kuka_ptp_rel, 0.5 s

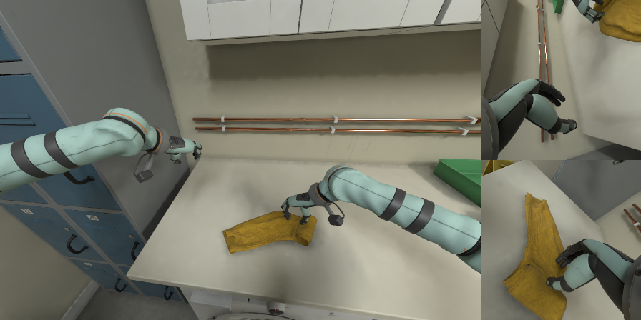R joints 76 46 -59 94 106 -71 7, 524 -44 38, -1 -4 -100, 30 95 -5, 31, tips 13 18 105, 18 61 105, 3 61 105. L joints 73 94 -44 123 90 -67 18, 524 297 224, 47 34 -81, -67 74 -8, 39, tips 12 -13 105, 18 -65 105, 3 -65 106. Torso joints 214. Base. Head 15 24. Camera 167 25 481, 81 23 -54, 25 -97 -4

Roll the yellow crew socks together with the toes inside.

R: PTP_REL {A1 -6.49, A2 5.92, A3 6.47, A4 5.14, A5 1.85, A6 6.33, A7 -6.93}
R: GRIP(35.0)
R: SET_thumb({thumb_x 0.6, thumb_y -2.4, thumb_z 0.0})
R: SET_index({index_x 0.1, index_y 2.5, index_z 0.0})
R: SET_middle({middle_x 0.0, middle_y 1.8, middle_z 0.0})
L: GRIP(39.1)
